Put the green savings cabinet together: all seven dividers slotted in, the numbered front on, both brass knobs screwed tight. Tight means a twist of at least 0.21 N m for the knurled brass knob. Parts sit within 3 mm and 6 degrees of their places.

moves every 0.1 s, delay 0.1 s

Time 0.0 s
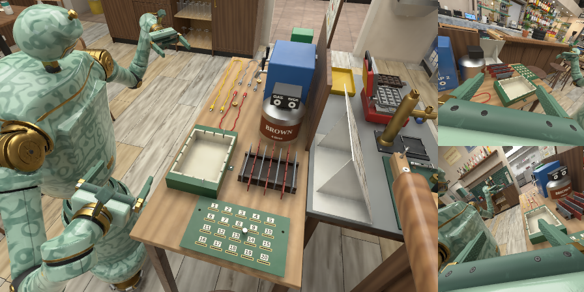C544 R446617351516516597594527480110e391663304 L461609503560522423421501439110e394661540

hold
R499499502
R499499505
R498499507
R498498508 L499499500
R499498506
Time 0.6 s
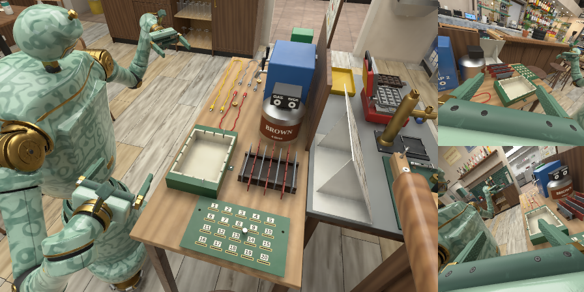C544 R445616354516517597594527480110e391663305 L461609503560522423421501439110e394661540

hold
R499500501
R499500500
hold
B500499503
B499496511
B497491522
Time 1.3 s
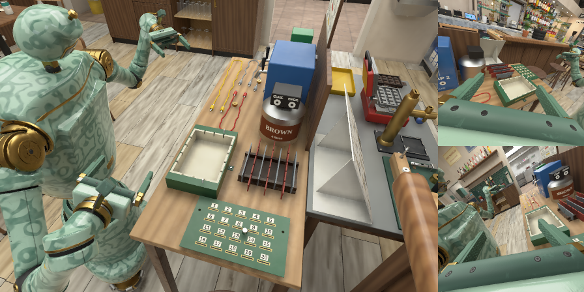C544 R446616355516516597594527480110e392664305 L460609503560522423421501438110e394661540

B496487532
B496484542
B495480552
B494477560
B494474566
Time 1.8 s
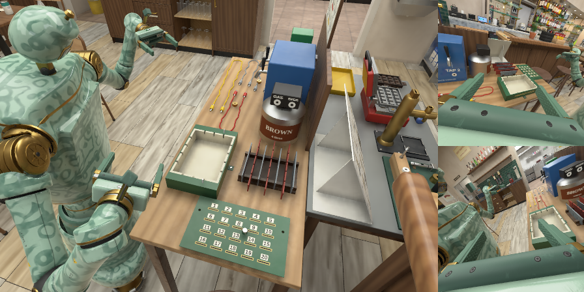C544 R452616360502517599596527493110e405664304 L446609509570522432430501428110e375661536

B494471573
B493470575
B493469578
B493469578
B493470578
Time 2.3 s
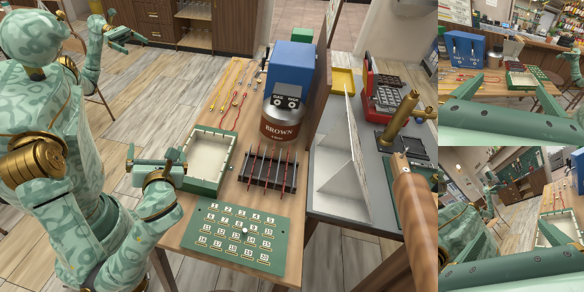C544 R461616373475516596594527520110e432664306 L415609514586522454453501412110e340661521

B494471574
B494473569
B494475564
B494478557
B495481548
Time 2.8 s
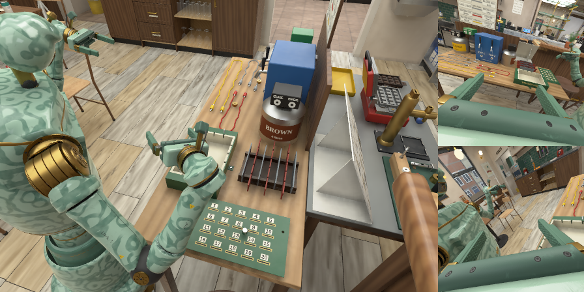C544 R467616388450516585585527545110e458664315 L384609511595522479479501402110e310661498

B496485539
B497489529
B498493518
B499497507
hold
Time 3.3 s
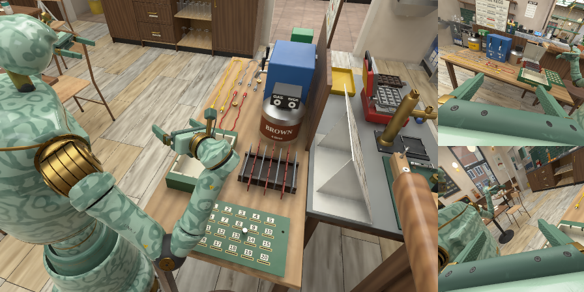C544 R468616395439516578579527556110e469664323 L369609507597522492492501400110e297661483

hold
R505502501498502499460
R511506503496504498460
R520510506493507496460
R529514509491509495460
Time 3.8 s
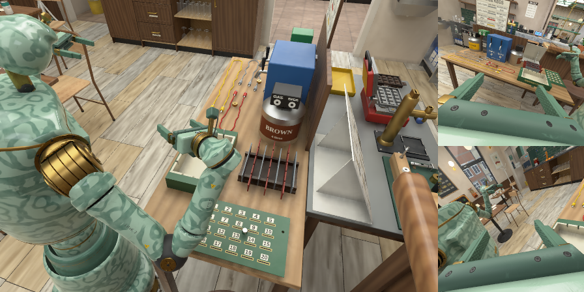C544 R471617396442520579580527553080e469662321 L369609506597522493492501400110e297661483

R534517510489511494460
R535517510489512494483
R535517510489512493500e510484495
R536518510488513493500e511484498
R536517510488513494500
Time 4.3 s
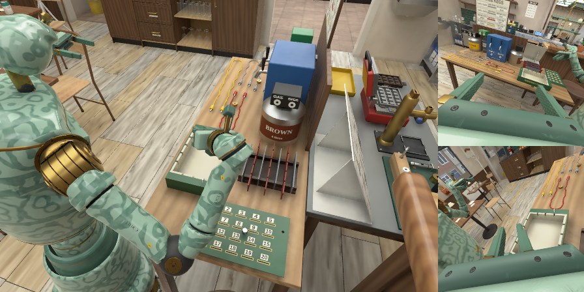C544 R488627401460541582591526531024e475653316 L369609506597522493492501400110e297661483

R535517509489512494500
R536517509489512493500
R536517509488513493500
R536517509488513493500
R536516508489512493500e510489512
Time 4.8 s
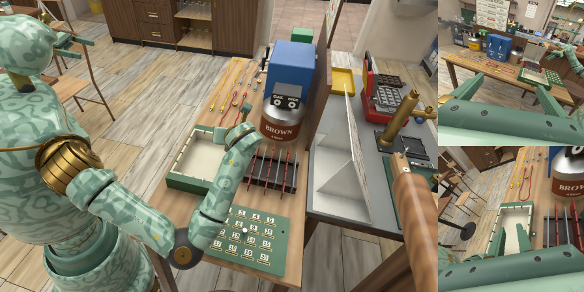C544 R508637406484563576598519504024e481643317 L369609506597522493492501400110e297661483

R536516508488512493500e510491515
R535517508488512493500e510492516
R534522508489512494500
R530526507491511494500
R521530504494507495500
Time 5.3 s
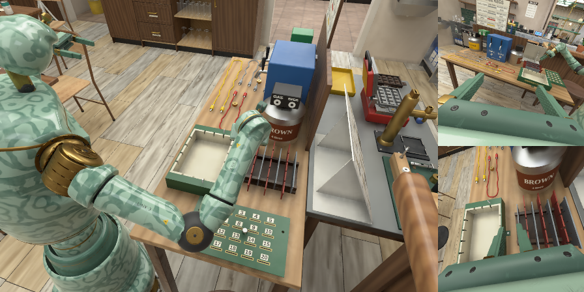C544 R527648410508578561598506480024e486639325 L369609507597522493492501400110e297661483

R511531502496504497500
R504526501
R501519501
R500510500
hold
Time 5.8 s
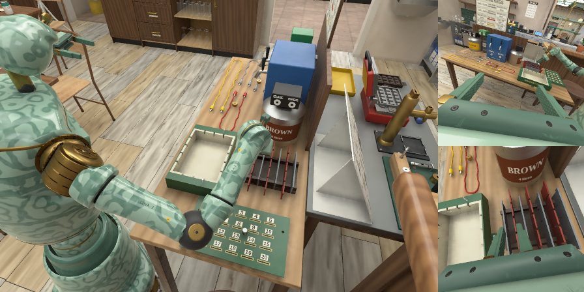C544 R534662411515582555596500473024e485643327 L369609506597522493492501400110e297661483

hold
hold
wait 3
R499498500
hold
R500499500
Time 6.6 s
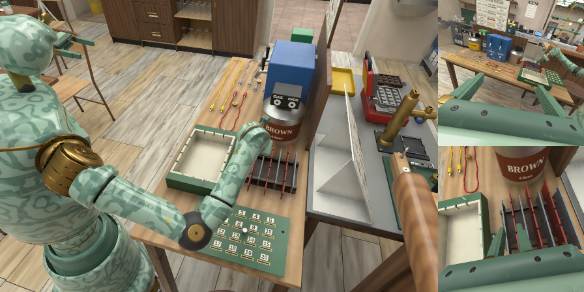C544 R533662411515582555596500473024e485643326 L369609506597522493492501400110e297661483

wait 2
R502505504500501500500
R504511508
R507519512499502500500
R509525514499502499500e497513518
R506527510
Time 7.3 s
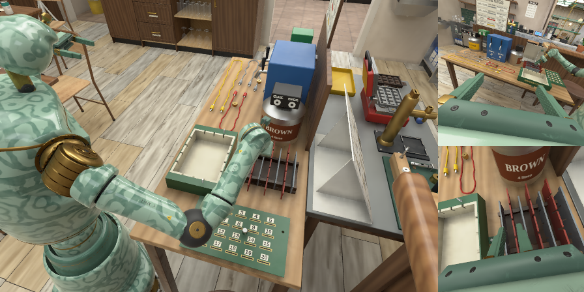C544 R535667415516582555596500472024e485645330 L369609506597522493492501400110e297661483

R502524503
R500520499500501500500
R500515499
R500508500
hold
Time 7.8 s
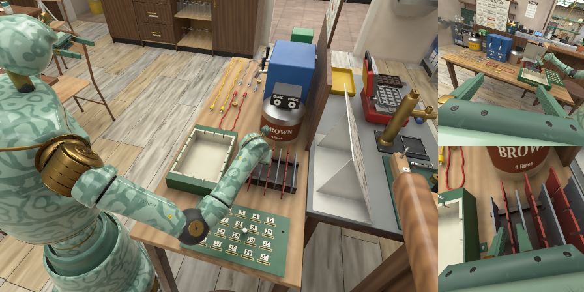C544 R537680417517582554596499470024e483651333 L369609506597522493492501400110e297661483

hold
R499500500500500500476
hold
hold
hold
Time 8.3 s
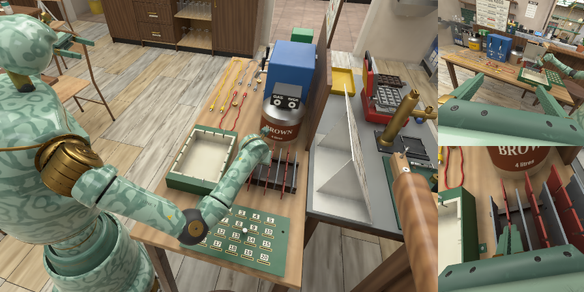C544 R537680417517582554596499470003e482651334 L369609506597522493492501400110e297661483

R500498499
R500491499
R500482499
R500470500
R498460501
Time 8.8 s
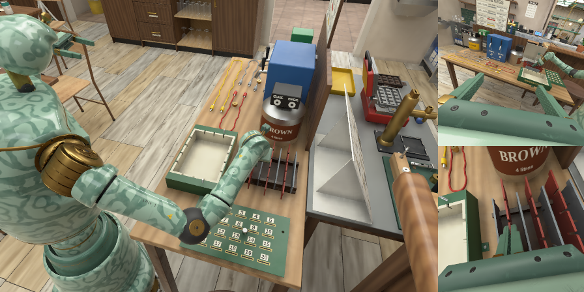C544 R537675417517582554596499470003e483649333 L369609506597522493492501400110e297661483

R490459503
R479463507e505490502
R466478513
R457492517
R454498518
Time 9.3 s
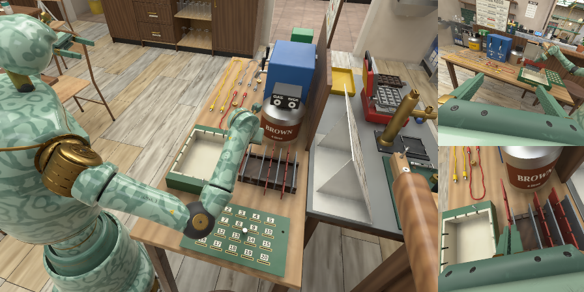C544 R526658422518582554595499470003e487643334 L369609506597522493492501400110e297661483

R452499519e500503504
R451500519e501500507
R453499519e503497509
R453499519e505493512
R453500518e505493515
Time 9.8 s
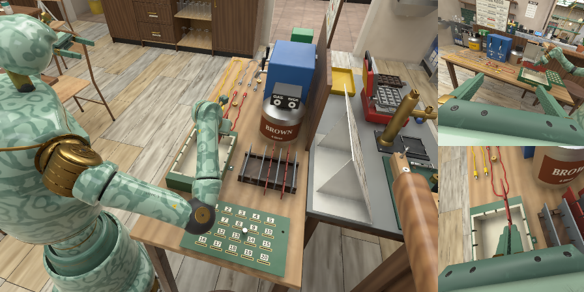C544 R500657433518582554595499470003e487644337 L369609506597522493492501400110e297661483

R458505516e504495515
R464510514e503496513
R479514509e502497505
R492515503e499501498
R499509500
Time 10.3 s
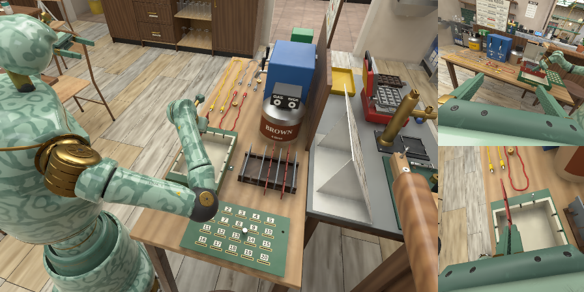C544 R482662440518582555595499470003e489641344 L369609507597522493492501400110e297661483

R500503499
hold
hold
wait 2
R499500496
R497500492500499500500
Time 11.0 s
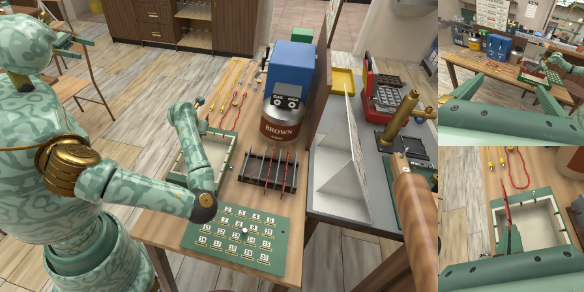C544 R482664440517582555596500470003e488642343 L369609507597522493492501400110e297661483

R496500490
R496500489
R496501489
R496501489
R496501489
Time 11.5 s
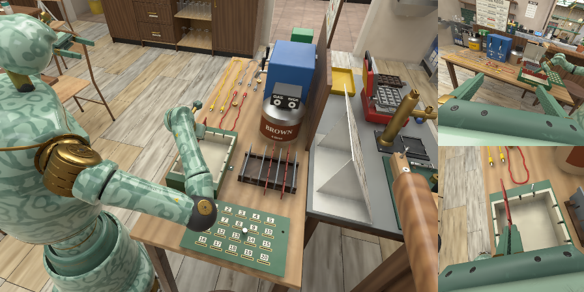C544 R480665434517582555596500471003e488641338 L369609506597522492492501400110e297661483

R496502490
R497507493
R499511496
R500513499
R500512499
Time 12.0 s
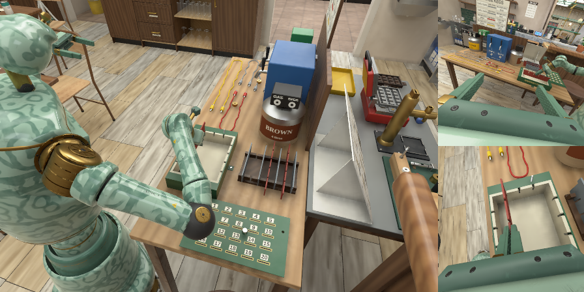C544 R479668430517582555596500471003e487642333 L369609506597522492492501400110e297661483

R499507499
hold
hold
R500499500
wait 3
R499502500
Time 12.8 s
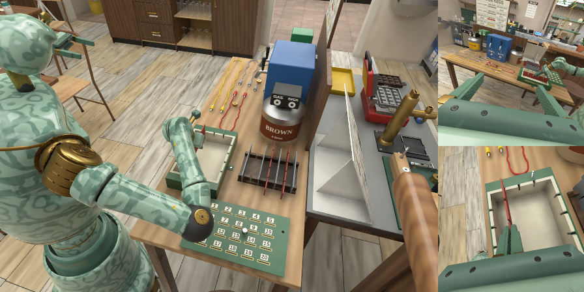C544 R479671430517582555596500471003e486644332 L369609506597522493492501400110e297661483

R499506500
R500509500
R500510500
R499512500
R500513500
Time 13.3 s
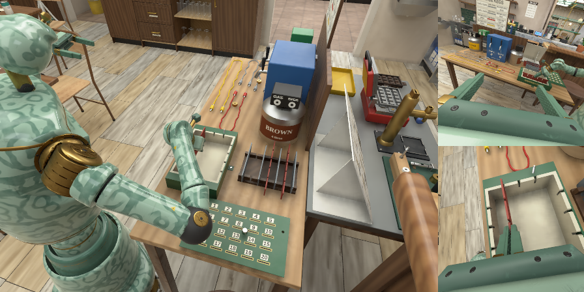C544 R479676430517582555596500471003e485645331 L369609506597522493492501400110e297661483

R500512499
R500510499
R500506499
hold
R500500500499500500500
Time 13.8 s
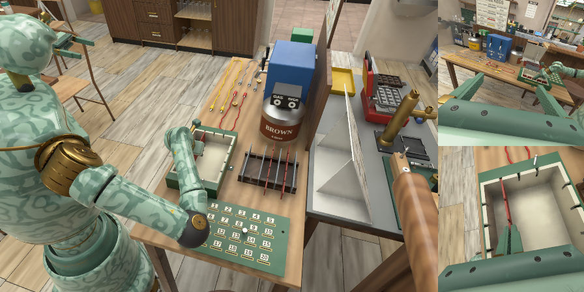C544 R478681430517582555596500471003e483648330 L369609506597522493492501400110e297661483

R500500500
hold
R500500499500500500521
hold
R500500500
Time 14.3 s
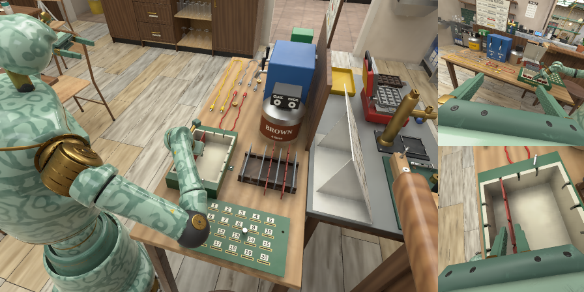C544 R479681430517582555596500471024e483648330 L369609506597522492492501400110e297661483

hold
R500498500
R500491500
R501481499
R506471497
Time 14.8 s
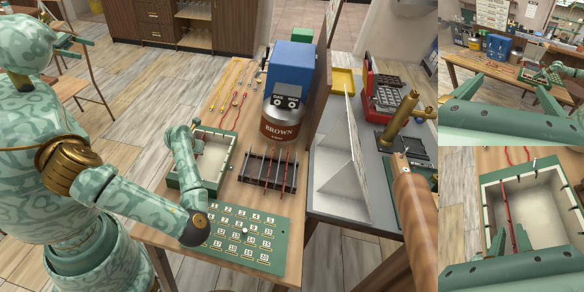C544 R479678430517582555596499471024e484647331 L369609506597522493492501400110e297661483

R516465496
R531476493
R545489489
R552496487
R552498487
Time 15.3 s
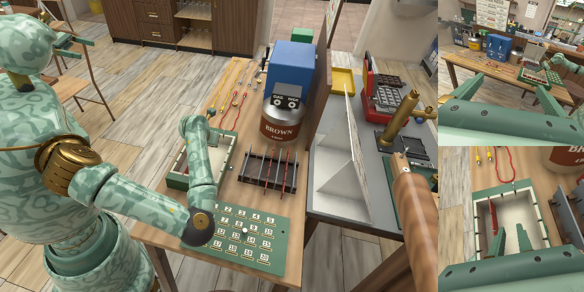C544 R495667426517582554596500471024e487639327 L369609506597522492492501400110e297661483

R553498488
R553497488
R553497487
R553498487
R552498488
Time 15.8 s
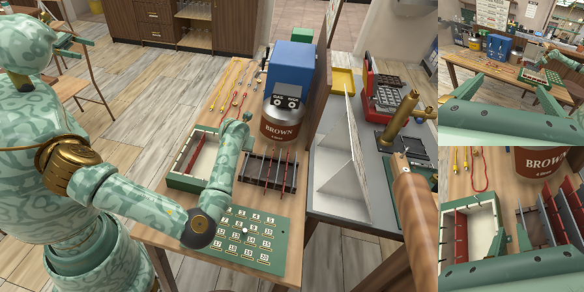C544 R524666419517582554596500471024e487635324 L369609506597522493492501400110e297661483

R551499488
R549502489
R544506490
R528511494
R511515498
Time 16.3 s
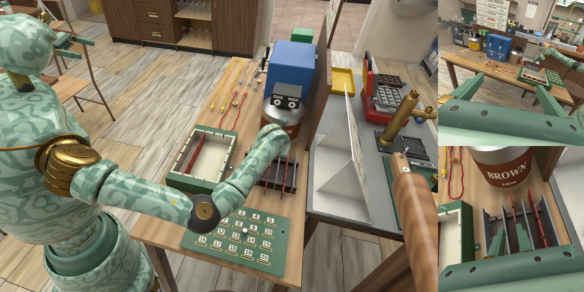C544 R550668413517582554596500471024e490632332 L369609506597522493492501400110e297661483

R502511499
hold
hold
hold
hold
R499504500
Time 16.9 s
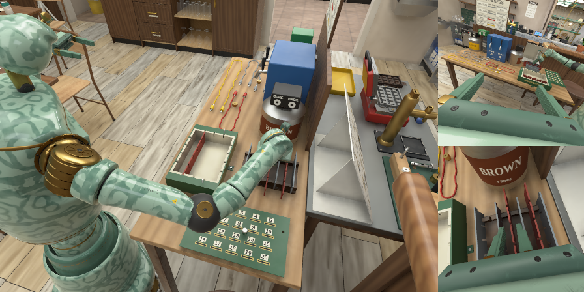C544 R552671412517583554596499471024e490634333 L369609506597522493492501400110e297661483

R499509500
R499514501
R499517501
R499515500
R500511499501501500500
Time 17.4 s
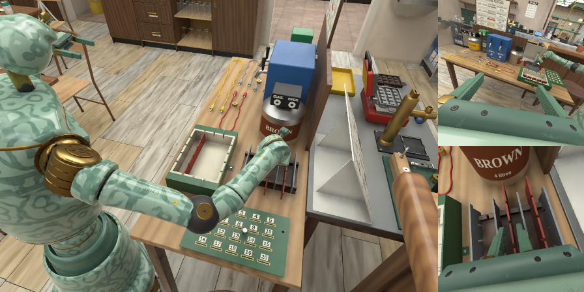C544 R551678413517583554596499471024e490636334 L369609507597522493492501400110e297661483

R500506499
hold
hold
R500499500500500499476
hold
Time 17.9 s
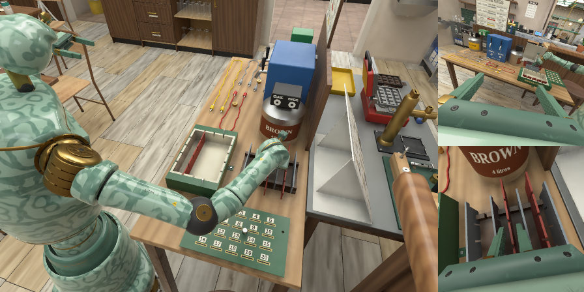C544 R551680413518582554595499470021e489638333 L369609506597522493492501400110e297661483

hold
hold
R500498499
R500491499
R500481499
R499468499
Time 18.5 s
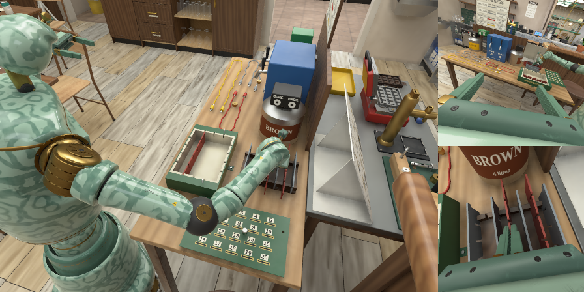C544 R551678413518582554596499470003e489637333 L369609506597522493492501400110e297661483

R497458500
R485459503
R472466506
R459480509500499501500e498499487
R451494511e496505487
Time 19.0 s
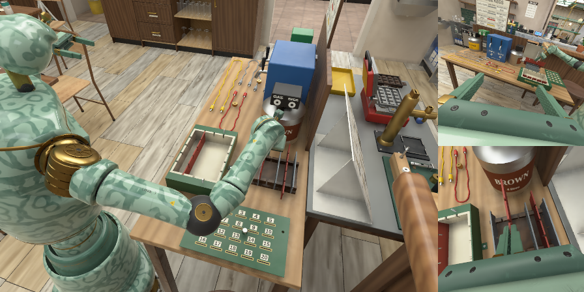C544 R543658414519582554595498470003e490630329 L369609506597522492492501400110e297661483

R448500511e495506488
R447499511
R446500511
R446501512
R447501512
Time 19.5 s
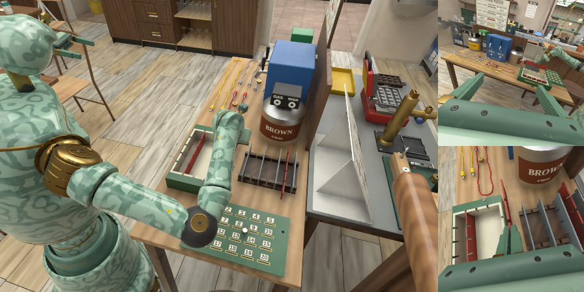C544 R515658421518582555595499470003e488632323 L369609506597522492492501400110e297661483

R449501512
R451505511
R458510509
R475515505
R491516502
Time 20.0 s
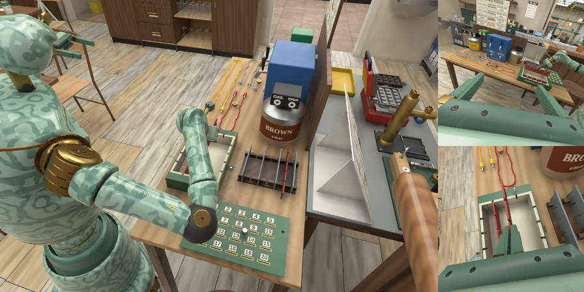C544 R490661427517582555596499471003e488636327 L369609507597522493492501400110e297661483

R498510500
hold
hold
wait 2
R500503500
R499507499500500499500
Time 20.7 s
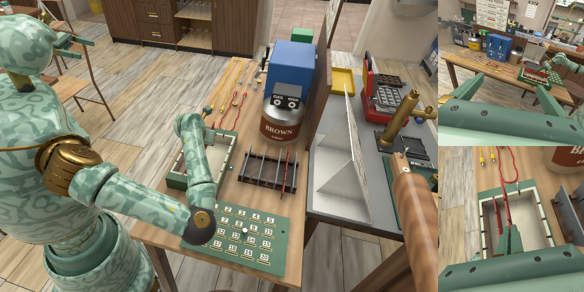C544 R489665427517582555596500471003e487638327 L369609506597522493492501400110e297661483

R499510499
R500511500
R500510500
R500508499
R500504499
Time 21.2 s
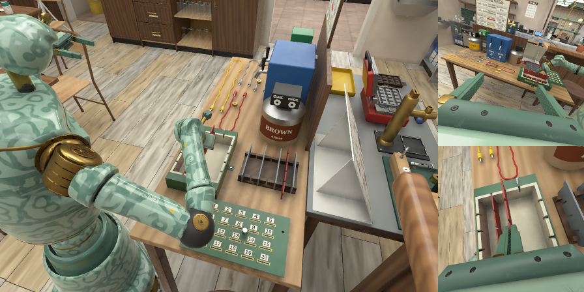C544 R488670427517582555596499471003e486640327 L369609507597522493492501400110e297661483

R500501500
hold
hold
hold
R500502500
R500506500
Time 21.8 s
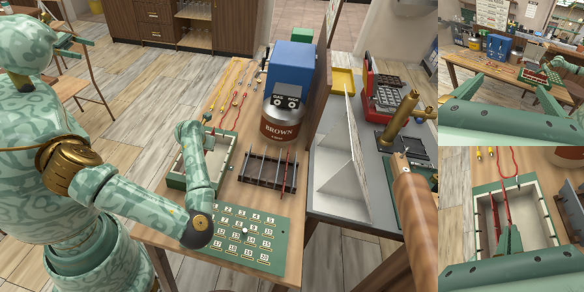C544 R489671427518581555596499471003e486641326 L369609506597522493492501400110e297661483

R499509500
R499510500
R500512500
R500513499
R500512499
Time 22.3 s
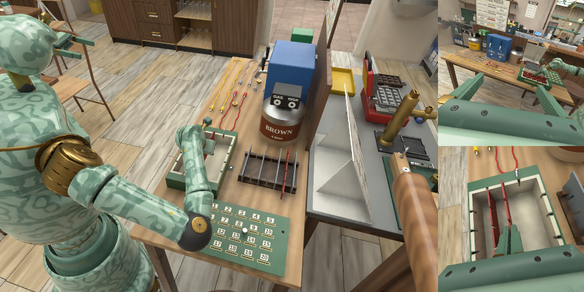C544 R489677427517582555596499471003e485643326 L369609506597522493492501400110e297661483

R500510500
R500506500
hold
hold
R500499499500500500521
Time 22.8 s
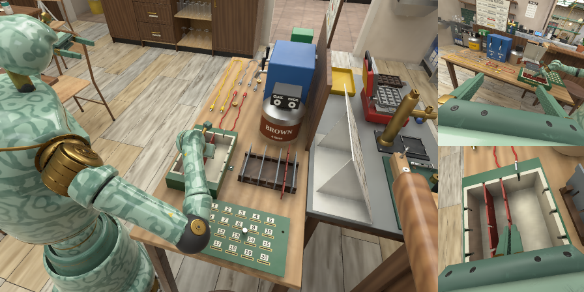C544 R489681427518581555596499471003e484645325 L369609506597522493492501400110e297661483

hold
R500500500
hold
R499498500
R499492500
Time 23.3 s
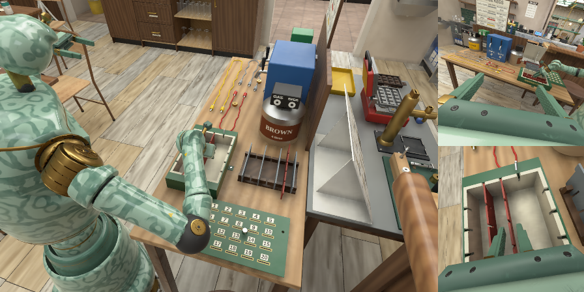C544 R489681427517582555596499471024e484645325 L369609506597522493492501400110e297661483

R501483499
R505472498
R512467496
R526476493
R540487490
